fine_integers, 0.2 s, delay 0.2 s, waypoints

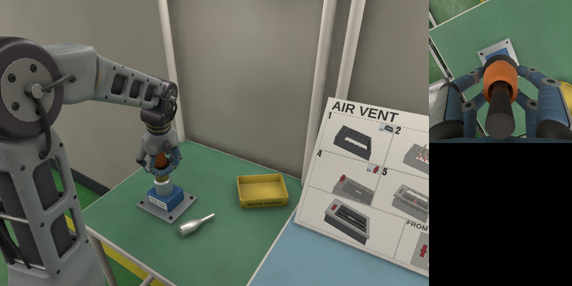R 702 165 152, 8 20 -98, 93 -37 0, 51, tips 18 -33 147, 18 34 147, -18 6 140, -18 -6 140. Camera 241 -374 684, 66 50 -55, 57 -82 -6
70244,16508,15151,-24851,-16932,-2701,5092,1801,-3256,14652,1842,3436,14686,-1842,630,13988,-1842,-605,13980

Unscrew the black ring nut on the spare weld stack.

71016,16410,15149,-20024,-22060,-2077,3599,1796,-683,13873,1842,-307,13380,-1842,119,13767,-1842,-109,13764
